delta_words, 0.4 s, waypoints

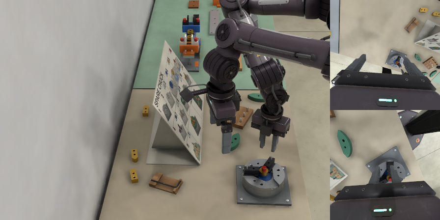R 282 1041 1143, 0 100 -1, 85 0 -53, 28. L 100 794 926, 0 100 0, -17 0 99, 110. Base. Camera 1161, -3 61 79, 100 5 0

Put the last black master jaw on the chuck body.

R left 18 down 10 away 162 ccw 18 open 8 L away 3 tipaway 0 B500500500
